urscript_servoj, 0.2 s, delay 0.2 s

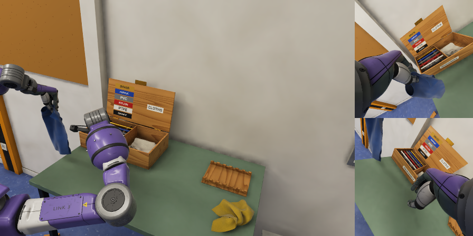R joints 134 68 -72 116 90 -80 27, 491 -220 203, 0 -1 -100, 91 41 -1, 30, tips 15 24 124, 21 69 126, 4 69 125, -13 70 122. L joints 152 34 -81 105 78 -92 69, 534 69 302, 14 -1 -99, -99 2 -14, 0, tips 16 -39 125, 21 -52 126, 3 -51 126, -13 -47 122. Torso joints 330. Base. Camera -163 -766 787, 83 31 -46, 38 -92 6
servoj([2.3335, 1.1786, -1.2612, 2.0328, 1.5703, -1.3930, 0.4649]) # right
rq_move(175) # right
set_thumb([0.015, 0.024, 0.124]) # right
set_index([0.021, 0.069, 0.126]) # right
set_middle([0.004, 0.069, 0.125]) # right
set_ring([-0.013, 0.070, 0.122]) # right
servoj([2.6575, 0.5984, -1.4170, 1.8279, 1.3582, -1.6112, 1.1986]) # left
rq_move(255) # left
set_thumb([0.016, -0.039, 0.125]) # left
set_index([0.021, -0.052, 0.126]) # left
set_middle([0.003, -0.051, 0.126]) # left
set_ring([-0.013, -0.047, 0.122]) # left
set_torso([0.330])
set_base([0.000, 0.000, 0.0000])

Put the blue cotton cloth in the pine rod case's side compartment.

servoj([2.3324, 1.1798, -1.2614, 2.0312, 1.5710, -1.3916, 0.4623]) # right
servoj([2.6574, 0.5955, -1.4177, 1.8256, 1.3577, -1.6114, 1.1986]) # left
set_thumb([0.016, -0.054, 0.121]) # left
set_index([0.020, -0.043, 0.123]) # left
set_middle([0.005, -0.047, 0.124]) # left
set_base([0.011, -0.030, -0.0033])
